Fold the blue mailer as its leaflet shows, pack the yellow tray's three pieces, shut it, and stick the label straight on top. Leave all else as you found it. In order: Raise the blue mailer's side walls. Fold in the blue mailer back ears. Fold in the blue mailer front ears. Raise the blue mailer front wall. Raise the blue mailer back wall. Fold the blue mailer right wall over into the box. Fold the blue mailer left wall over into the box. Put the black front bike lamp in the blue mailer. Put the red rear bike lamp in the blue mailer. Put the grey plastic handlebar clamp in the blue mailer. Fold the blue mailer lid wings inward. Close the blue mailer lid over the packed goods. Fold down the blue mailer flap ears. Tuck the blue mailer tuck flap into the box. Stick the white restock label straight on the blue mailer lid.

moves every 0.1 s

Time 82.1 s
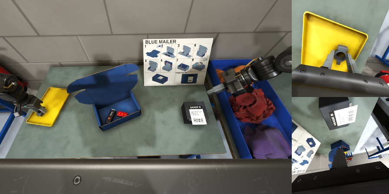C558 R575628335429571495506500400000e650559283 L342682336500600500400500504037e365575292 E500558

L501475500
L500475499
L500484499
L500493500
hold
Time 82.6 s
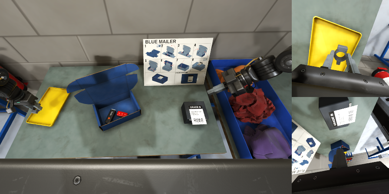C558 R575628335429571496506500400000e650559283 L342673336500600500400500504037e360567289 E500558

hold
hold
L511496496
L524492492501501500500
L541486487501502500500
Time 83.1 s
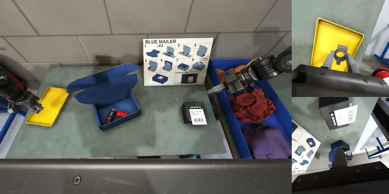C558 R575628335429571495506500400000e650559282 L346672335500600500400500505037e358566286 E500558

L555482483500503500500
L564478481499504499500e490485486
L568477479499504499500e494487493
L569479478499504499500e498490499
L568481476499504500500
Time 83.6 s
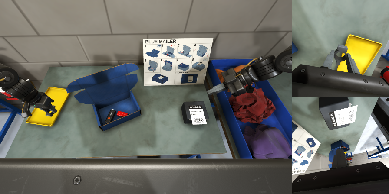C558 R575628335429571495506500400000e650559283 L377661326500600501401500511037e353559280 E500558

L568486472500506499500
L567492470500507499500
L571496479499507499500
L571498494499506500500e536510549
L572500512499504500500e548507559
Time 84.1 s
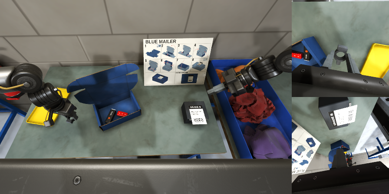C558 R575628335430571496506500400000e650559283 L411657316500600501402500521037e362562293 E500558

L570500524
L569500530500501500500
L569499531
L568499531500501500500e565499542
L568499531500501499500e569490538
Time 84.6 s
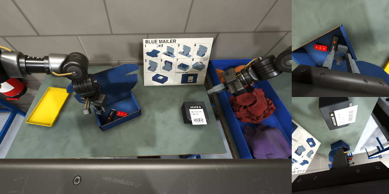C558 R575628335430571496506500400000e650558283 L446657330500600500403500523037e392564318 E500558

L566500532500502500500
L561505529
L545519521
L525535511
L508545504501500499500
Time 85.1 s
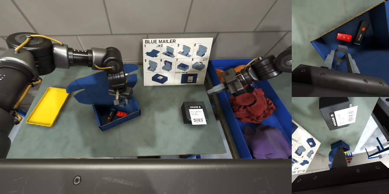C558 R575628335429571496506500400000e649559283 L471664342500600499403500525037e419568328 E500558

L500546501
L498536500
L498527500
L499519500
L499516499500500500515
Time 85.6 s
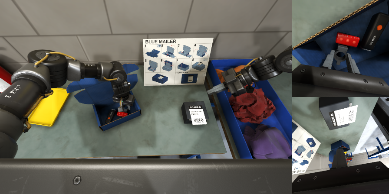C558 R575628335429571496506500400000e650559283 L472681342500600500403500525037e423579325 E500558

L500509499
L499504500
hold
L500498500
L500489500
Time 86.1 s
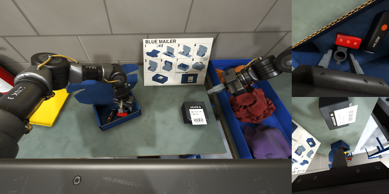C558 R575628335429571496506500400000e650559283 L472683342500600500403500525052e423581325 E500558

L500477500
L500464500
L498454499500500500497
L493447497501502499500e482463506
L484447492501504498500
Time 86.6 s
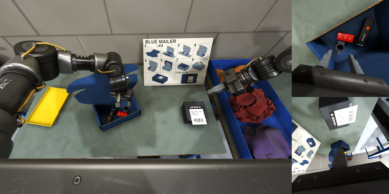C558 R575628335429571495506500400000e650559283 L471665342501600501403501526049e417570327 E500558

L465461483502507495488
L446478475504511492477
L435489469505513491500
L432491468506514490488
L434491468506514491500e415492435
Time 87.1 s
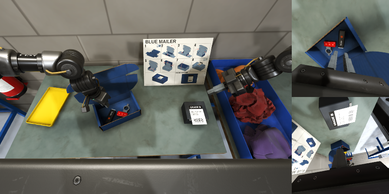C558 R575628335429571495506500400000e650559282 L446652330514599507411510544014e381562312 E500558

L436491469507514491492
L436491472510515488500
L436492477514517483495
L444493491521518475500
L454493507528519468500
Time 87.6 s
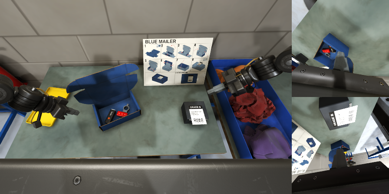C558 R575628335429571496506500400000e650559283 L416648318543588520430519569000e347558265 E500558

L464493520534517465500
L470493526537514465500
L476495524534511470500
L482497517528508476500
L490499508518505485500
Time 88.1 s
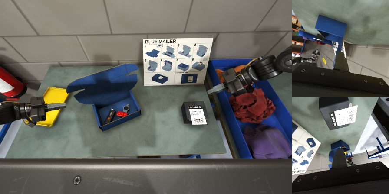C558 R575628335429571495506500400000e650558282 L401645328584536540456503590000e346566256 E500558

L497500501508502493500
hold
hold
hold
L501501501
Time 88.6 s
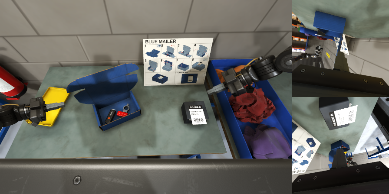C558 R575628335429571496506500400000e650558283 L400645329587528541457499590000e347570258 E500558

hold
L500501501
hold
hold
hold
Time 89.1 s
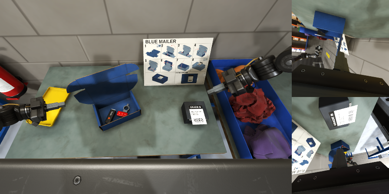C558 R575628335429571496506500400000e650558283 L400645329587528541457500590000e347570258 E500558

hold
hold
L501500501
R500500500 L502500501 B500500502
R498500501 L502500502 B500500504
R497500502500499500500 L502500502500501500500 B500500507
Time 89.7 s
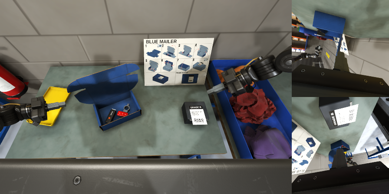C558 R574628335429571495506500400000e650559283 L401645329587528541457500590000e347571259 E500558

R495500503 L503500503 B500500509
R495500503500499500500 L504500504500501500500 B500500510
R496500503500499500500 L506500505500502500500 B500500512
R497500502 L508500507500502500500e503501510 B500500514
R497499502500499500500 L510500508500502500500e504502512 B500500515
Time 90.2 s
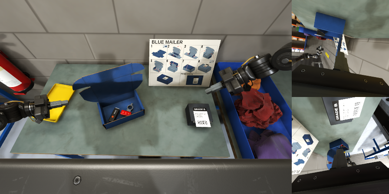C558 R573628336430571494508500400000e649559284 L404645332588528539460500592000e349571262 E500558

R497499502 L512500510500503500500 B500500516
R497500502500499500500 L513500511500503500500 B500500518
R497500501 L514500511500504500500 B500500519
R497500501 L515500512500504500500 B500500520
R498500501 L516500513500504500500 B500500521
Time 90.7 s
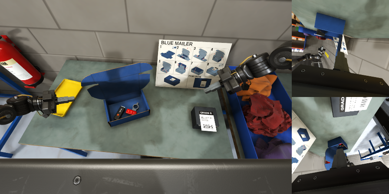C558 R571628337430571493509499400000e648559286 L411645338590527533466500594000e351573269 E500558

R498500502500499500500 L518500513500504500500 B500500522
R498500501 L519499514500504500500 B500500523
R498500501 L520500514500505500500 B500500523
L521500514500505500500 B500500524
R499499501 L521500514500505500500 B500500523
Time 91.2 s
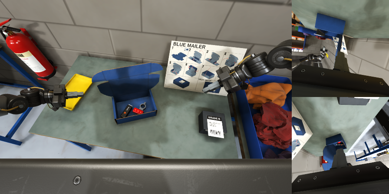C558 R570628337430571493510499400000e647559286 L421645345593527525474500596000e356576278 E500558

L522500514500505500500 B500500523
L523499514500505500500 B500500523
L523500513500505500500 B500500524
L523500512500505500500 B500500523
R500500499 L523500512500505500500 B500500522
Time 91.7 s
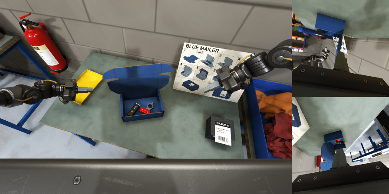C558 R570628338430571493510499400000e647559287 L432645351595527517482500598000e362578287 E500558

R501500499 L523500512500505500500 B500500521
L523500511500505500500 B500500521
R502500499 L522499510500504501500 B500500520
R502500498 L521499509500504501500 B500500518
R503500498500501500500 L521500509500504500500 B500500516
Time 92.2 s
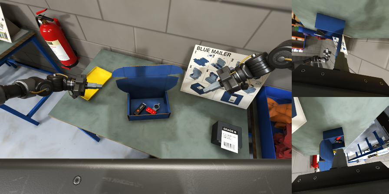C558 R571628337430571493510499400000e647559287 L443645357596528509490500600000e370580296 E500558

R503500498 L520500508500504500500 B500500515
R503500498 L518500507500504500500 B500500514
R503500498 L516499506500503500500 B500500512
R503500498500501500500 L515500505500503500500 B500500510
R503500498 L513500505500503500500 B500500509
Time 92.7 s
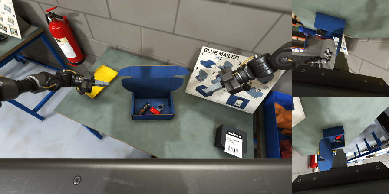C558 R573628336430571494508499400000e648559285 L452645360596527503496500600000e376581302 E500558

R503500498 L512500504 B500500507
R503500498500501500500 L510500503500501500500 B500500505
R504500497 L508500502500501500500 B500500503
R504499497500501500500 L506500502500502500500
R504500497500501500500 L505500502
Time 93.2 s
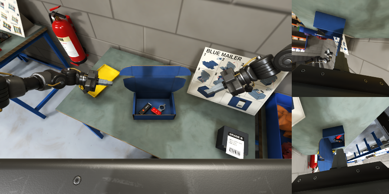C558 R574628335430571495507499400000e649559284 L456645362596527500499500600000e380582305 E500558

R503500498 L504500501
R502500499 L503500500
L501499500
hold
hold
hold
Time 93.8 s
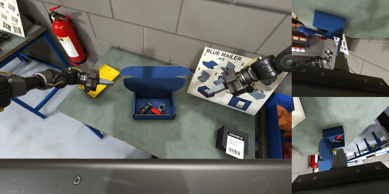C558 R575628335430571495506499400000e650559283 L457645362596527500500500600000e381582305 E500558

R498506509500501504500 L504500500
R494512519500501508500 L509501500
R490521532500502513500 L515502500
R488527544500503517500 L519503500
R486531549500504520500 L520504500
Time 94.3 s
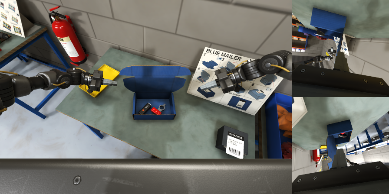C558 R571637349417556497503500400000e643567291 L463646362596527500500500600000e383583306 E500558

R484530548500504519500 L519503500
R478525536500503515500 L515502499
R473517522500502509500 L511501499
R473510509 L507500499
R478505503 L506499499
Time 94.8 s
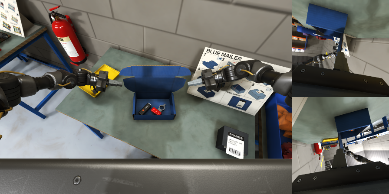C558 R560646362408539500500500400000e627581303 L469647362596527500500500600000e386585308 E500558

R484502500 L506499500
R489500499 L506500499
R493500495 L504500494
R496500489 L502500488
R494500483 L504501483500501500500
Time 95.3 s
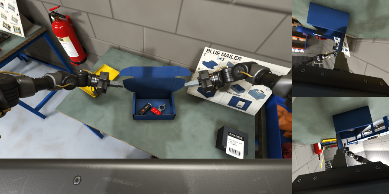C558 R556647359408540500500500400000e628583301 L471647359596527501499500600000e385585307 E500558

R494500480 L506501480
R490501478 L509502477
R487501477500499501500 L512502477
R481501478 L518502478
R477500480 L522501480
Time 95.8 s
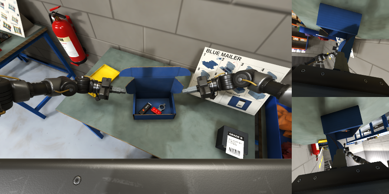C558 R551647349408539500500500400000e633586295 L476647349596527500500500600000e381585304 E500558

R473500485 L527501485e506502504
R471500489e497506500 L530501489e510502507
R471501494e493505504 L529501494
R475501498 L525500497
R484500499 L515500500
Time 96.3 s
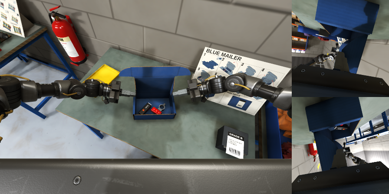C558 R537648345408539500500500400000e631589294 L489648345596527500500500600000e385586307 E500558

R496500499 L505499500
R510499500 L490499501
R522499502 L478499502
R531499508 L469499508
R534499513500500500510 L466499513500500500510
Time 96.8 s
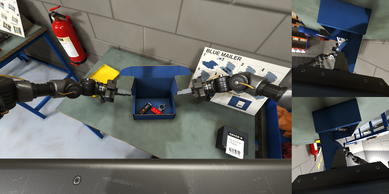C558 R546647347408539500500500400000e633587294 L481647347596527500500500600000e383585306 E500558

R531499516501500500507 L468499516501500500507
R525499515502500501519 L474499515502500500517
R516500515504501502500 L484500516504499501500
R507500516507501503519 L493500516507498501524
R502500517509501504500 L498500517508498501500
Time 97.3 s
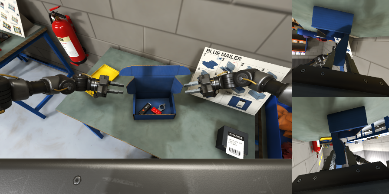C558 R555647355407536503499507400034e633585295 L471647355596528503499493600034e381584305 E500558

R501500518509501505515 L499500517508498501515
R501501518508502505500 L499500518509498501500
R501501516507502504500 L499500516508498501500
R500500510505501502500 L499500510505499501500
hold
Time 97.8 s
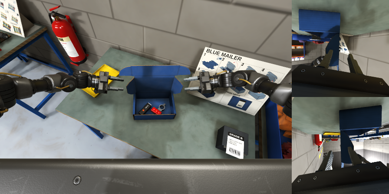C558 R555647362405529509497518402048e629588297 L471647362595529509497482598048e383584306 E500558

hold
R500500499
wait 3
L500499499
hold
hold
L500500499
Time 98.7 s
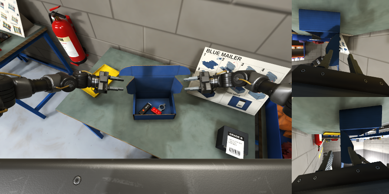C558 R555647362405529509497518402048e629588297 L471647361595529509497481598048e383584306 E500558

hold
hold
R490500501 L509501498499499500500
R481500501499499501500 L518501497499498500500
R475500500 L524501497500498500500e508502505
R477500500500498500500 L523500498501499500500
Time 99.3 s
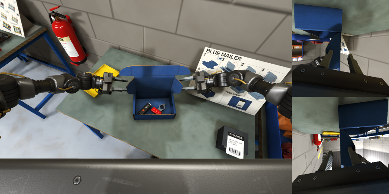C558 R548647362404529507498518402048e626590299 L478647361595529511494482598048e384585307 E500558

R477499499501495499500 L523500499501504501500
R478500499502491499500 L522500499501510501500
R478501498501483500500 L521500499501518500500
R478501498503477501491 L521501498503523499491
R485501494510478501500 L515502494511522499500
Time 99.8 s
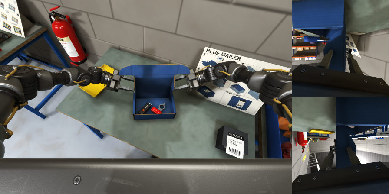C558 R538647361405529484522522405039e613587311 L488647360595529487519478596042e397584315 E500558

R492502487519483501500 L507503486521517499500
R498505478530486502500 L503505478531513499500
R498507474538488502500 L503507474537511500500
R499511474538490499500 L503511474537510502500
R498514475534492496503 L503514476534508505503
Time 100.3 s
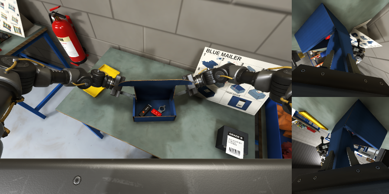C558 R536651351410539482541566437039e617582311 L490651349591539486538433564039e398578318 E500558

R498517478527495492500e521487490 L503517478526505510500e491487500
R498518479518498488503 L502519479517503514505e492491499
R501514482498499484500 L500514481496501516500e502490504
R504509484477500482503 L496509484476499516503e515489511
R506505489464502481500 L494505488463498517500
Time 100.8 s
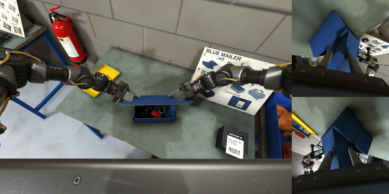C558 R537658341422558478558555441049e621575312 L489658340579558481555445562049e397572320 E500558

R507505489458503479504 L493506489458497520504
R508507489463505474500 L492508489462495525500
R508511487470506469503 L492511486470494530503
R507513488482506469500 L493513487482494530500
R507512489493505473519 L494513488493496527519
